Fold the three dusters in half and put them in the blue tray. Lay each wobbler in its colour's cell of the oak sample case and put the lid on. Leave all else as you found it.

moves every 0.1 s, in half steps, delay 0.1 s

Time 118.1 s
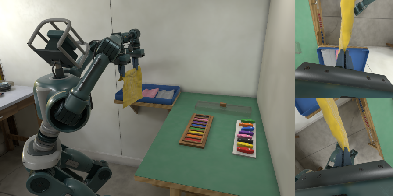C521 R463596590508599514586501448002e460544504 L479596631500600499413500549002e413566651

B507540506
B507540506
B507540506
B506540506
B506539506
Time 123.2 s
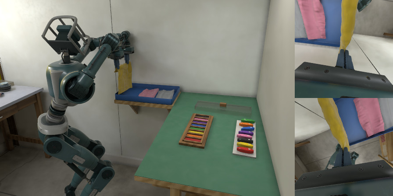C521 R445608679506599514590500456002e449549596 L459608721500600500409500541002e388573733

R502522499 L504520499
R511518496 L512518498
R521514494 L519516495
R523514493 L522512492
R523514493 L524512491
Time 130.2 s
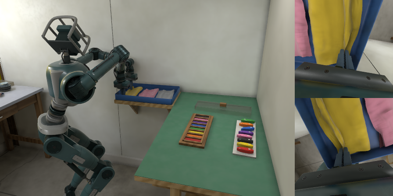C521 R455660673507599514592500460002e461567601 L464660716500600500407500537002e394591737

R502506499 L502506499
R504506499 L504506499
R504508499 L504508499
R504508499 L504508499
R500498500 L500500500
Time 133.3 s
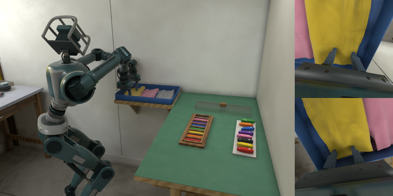C521 R460661671507599514592499461044e464569599 L470661715500600500407500537045e399592734

R501478502 L502478499
R502472499 L502472499
R504470499 L504468499
R505468496 L505468496
R509460490500504500500 L510460492500502500500
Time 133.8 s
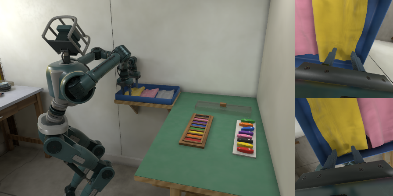C521 R461654671507599514592499460044e463565597 L471654714500600500407500537045e399589734

R515448482 L513448489500504500500
R517442477501506502500 L516442486500504500500
R519444476501506502500 L518446485500504500500
R515456482 L515456488
R510468486500502500500 L510468492501502502500
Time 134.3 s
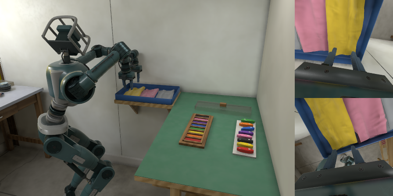C521 R465640666507599514590500456044e464559587 L474640711500600500408500540045e402584730

R505484492 L507484495
hold
hold
hold
R504498488500494500500 L493498492500502500500
R508496471499486498500 L488494485
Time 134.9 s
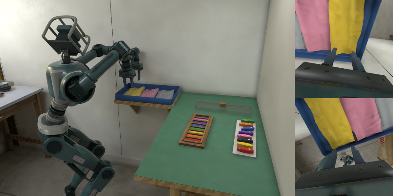C521 R466638665507599514590500456044e464558586 L475638710499600500409499540045e403583729

R512494453497476499500 L483490477499504498500
R514492441497470499500 L476488470500506500500e486486503
R516492434497466499500e514498435 L475488467500506500500e486484503
R517492432497466499500 L474486465500504500500
R518492434496466500500 L475488467498504501500
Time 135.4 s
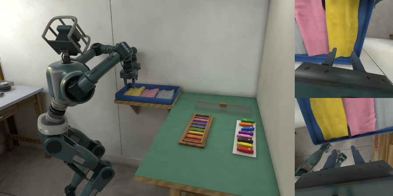C521 R470636650504599514598498480044e468558569 L469635703500600500410500545045e400580731

R518492434495466498500 L475488467498506501500
R516492434497468497500 L475488467500506500500
R516492434497468499500 L473486467500506500500
R518492434497468499500 L475486467500506500500
R518492434495466498497 L475488467498504501500
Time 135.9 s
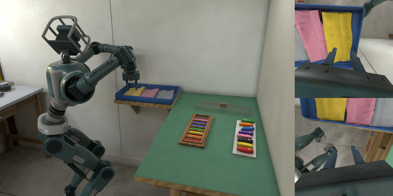C521 R474634634502599512600497508044e470561554 L463632695500600500413500549045e398578731

R518492434495466498497e492510439 L475488467498506501500
R518492434497468499500 L475488467500506500500
R516492434497468499500 L475488467500506500500e496484495
R518492434496466500500 L475486467
R518492434495466498500 L475488467500504500500
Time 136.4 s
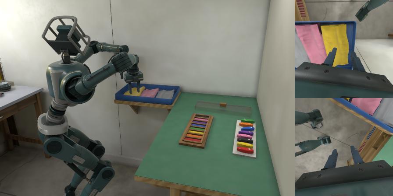C521 R479631614500600509591496541041e468566534 L456628685500600500415500553045e396575730

R518492434495466498500 L475488467500506500500
R518492434497466497500 L475488467501506502500
R516492434497468499500e479520448 L475486467498506501500
R518492434496468500500 L475486467498506501500
R518492434495466498500 L473488467500506500500
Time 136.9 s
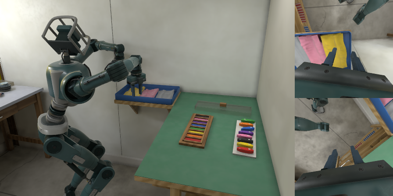C521 R483629598499600507576496565041e464572521 L449625677500600500418500557045e396573729

R518492434495466498500 L475488467500506500500
R518492434496468500500 L475488467500506500500
R518492434496468500500 L475488467
R518492434497466499500 L475486467500504500500e502480489
R518492434497466497500 L475486467498506501500e501480487
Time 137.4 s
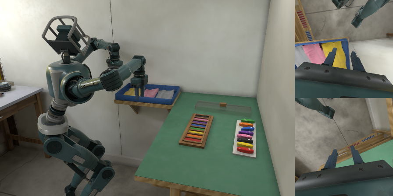C521 R488627580499600503552498585041e458579510 L442622668501600500421500561045e397569727

R517492436495468498500 L475488467498506501500
R515494448496474500500 L479490474500504500500
R509494462498480501500 L485494482500504500500
R506498481 L492498490
hold
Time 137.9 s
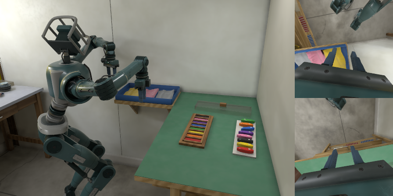C521 R492625565500600500527500596041e453586502 L436619660501600500424501565045e397565724

hold
hold
hold
B504497500
B512492500
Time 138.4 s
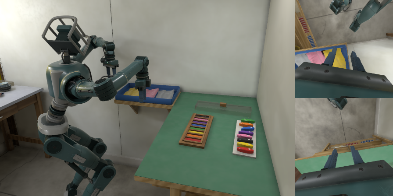C521 R492625565500600500527500596041e453586502 L437619660501600500424501565045e398565724

B521487500
B529481499
B536476499
B542472499
B547469499
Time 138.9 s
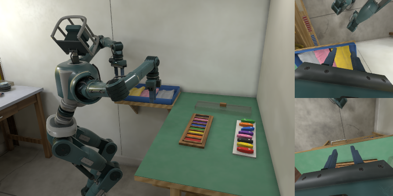C521 R511625561500600500527500596041e472586498 L456619656501600500424501565045e417565721

R500500500 B552466499
B555465499
B556464499
B555464499
B554464499
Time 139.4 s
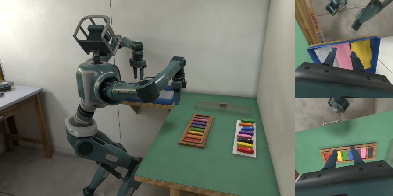C521 R542625554500600500528500596041e499586493 L487619650501600500424501565045e445565715

B551466498
B547469499
B542472499
L498498501 B536476499
B529481499
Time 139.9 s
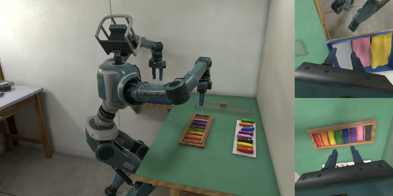C521 R572625548500600500528500596041e530586486 L518619644500600500425501566045e477565709

B521486500
B513492500
hold
hold
hold
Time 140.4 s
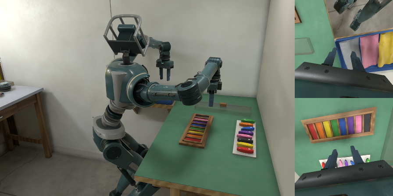C521 R581625546500600500528500596041e541586484 L527619642500600500425501566045e489565707

hold
hold
hold
R503500501500500500497
R520504508
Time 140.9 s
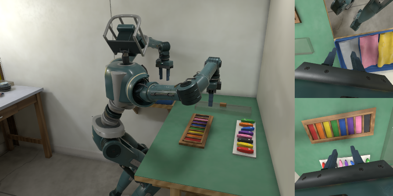C521 R581625546500600500528500596041e541586484 L527619642501600500425501566045e489565707

R540510515
R564516523
R584518531500502500500
R592520534
R592522536e548480565
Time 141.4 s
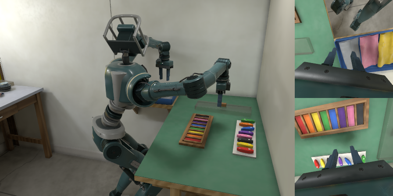C521 R597628551499600500529500596038e549582491 L527619642501600500425501566045e489565707

R594522533500502500497e548486572
R593522531e548494576
R588526529501502497500
R581532523501502497500
R570536515
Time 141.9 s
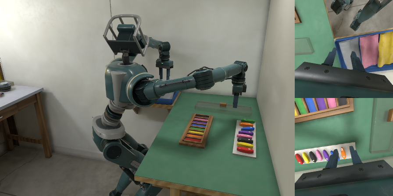C521 R621634560499600500530500595035e562580510 L527619642501600500425501566045e489565707

R561538509500502500500
R555538505
R553538504499502498500
R544532503
R530522501
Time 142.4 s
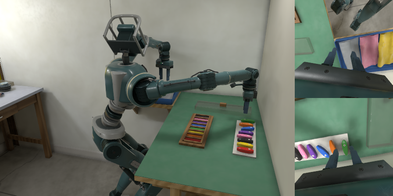C521 R637644562500600500532500595035e569587526 L527619642501600500425501566045e489565707

R515512501
hold
hold
hold
R503506497500502500500
R505514496500504500497
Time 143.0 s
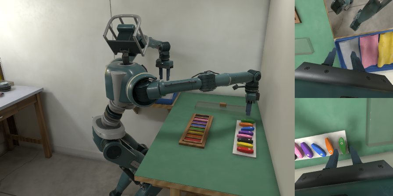C521 R639646562500600500532500595035e571590531 L527619642501600500425501566045e489565707

R506524493500504500500
R506528493500504500500
R505524492500504500500
R504518494
hold
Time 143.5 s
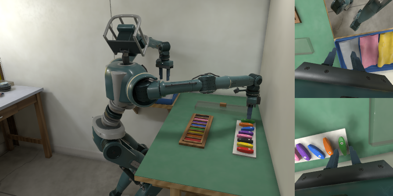C521 R641652561500600500535500594032e571594532 L527619642501600500425501566045e489565707

hold
hold
R500500500
hold
R500506500
R500510500
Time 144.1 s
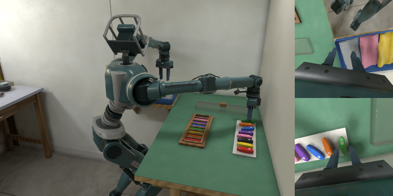C521 R641654560500600500535500594032e572594532 L527619642501600500425501566045e489565707

R500512500
R500510500
R498510501
R498512501
R500512500
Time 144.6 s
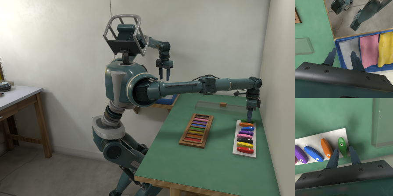C521 R641657561500600500535500594032e572596532 L527619642501600500425501566045e489565707

R500512500
R501510502
R500510500
R500510500
R500510500
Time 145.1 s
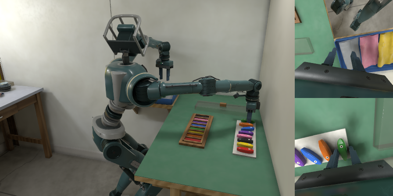C521 R641659561500600500535500594032e572597532 L527619642501600500425501566045e489565707

R500506500
R500504500
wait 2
R500504500500500500497
hold
R500504500501500502497
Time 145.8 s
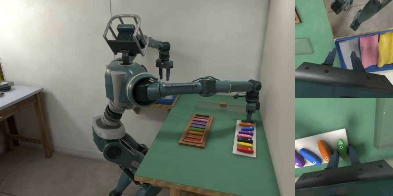C521 R641660561501600500535500594029e572597532 L527619642501600500425501566045e489565707

hold
R499504498498502501497
hold
R499504498500500500497
hold
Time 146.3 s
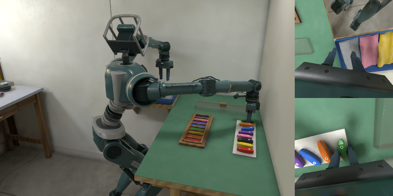C521 R641660561500600500536499593022e572597532 L527619642501600500425501566045e489565707

R499504498498500501497
R499504498498500501500
R499504498500500500497
R499504498501500502500
hold
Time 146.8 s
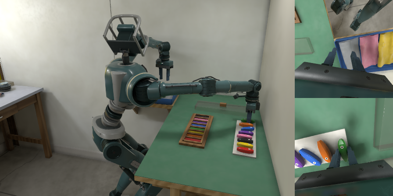C521 R641660561501600501536499593022e572597532 L527619642501600500425501566045e489565707

hold
R499494498
R499482498
R500466500
R499456503
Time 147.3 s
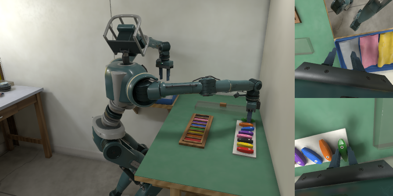C521 R641658560500600500536500593022e572597532 L527619642500600500425501566045e489565707

R496454501
R489456498
R465462492e484462451
R439472486e471456421
R422484480500500500500e464468409
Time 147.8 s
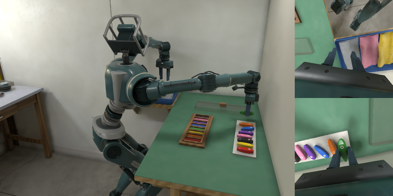C521 R636647560500600500536500593022e570590527 L527619642500600499425501566045e489565707

R416492480
R414498481500500500500
R413498479
R413498479
R413498479
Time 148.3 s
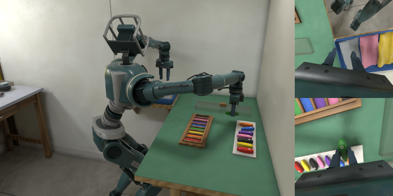C521 R613645554500600500536500593022e559585504 L527619642500600499425501566045e489566707

R413498479498500501500e457508441
R413498479e456510446
R413498479e454520447
R413498479e454524451
R415498478
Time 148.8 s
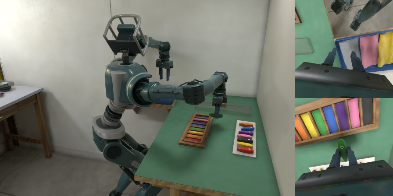C521 R587645548500600500536500593022e545589485 L527619642500600500425501566045e489565707

R413500479500500500500
R415502478
R420506481
R444518487
R469528492
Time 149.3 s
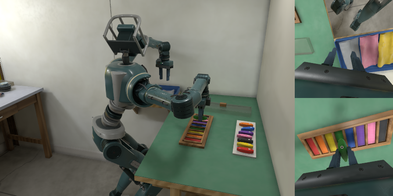C521 R566647543501600500535500593022e533599476 L527619642501600500425501566045e489565707

R488530496
R497522499
R500512500
hold
hold
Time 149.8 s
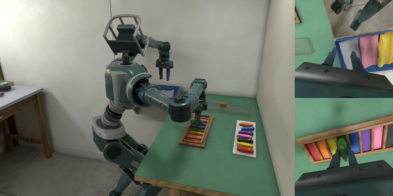C521 R565652542500600500535500593022e531601475 L527619642501600500425501566045e489565707

hold
R502504499
R502508499
R500512500
R501512502
R501510502
R502508499
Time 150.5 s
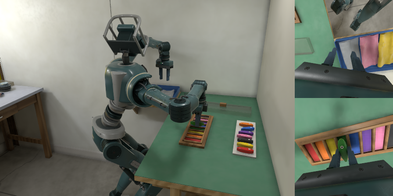C521 R565654543500600500535500593022e532601475 L527619642501600500425501566045e489565707

hold
hold
hold
R500502500
R500506500
R500508500
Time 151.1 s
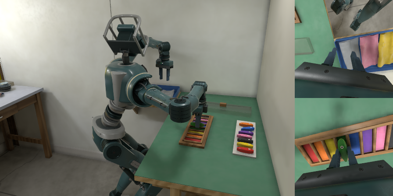C521 R565655542500600500536500593022e531602475 L527619642501600500425501566045e489565707

R500508500
R498508501
R498508501
R500508500
R500508500
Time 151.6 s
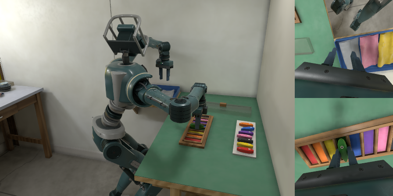C521 R565657542500600500535500593022e531602475 L527619642501600500425501566045e489565707

R500508500
R500500500
hold
hold
hold
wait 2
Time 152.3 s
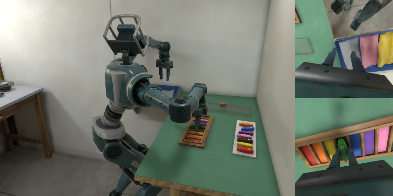C521 R565658542500600500535500593022e531602475 L527619642500600500425501566045e489565707

R500500500500500500508
R500498500
hold
hold
hold
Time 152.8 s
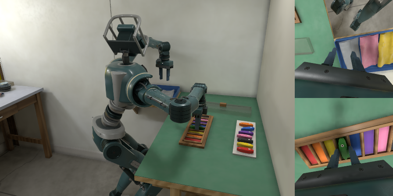C521 R565658542500600500535500593030e531602475 L527619642501600500425501566045e489565707

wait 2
R498490501
R500478500
R500464500
R507456502
R527458503
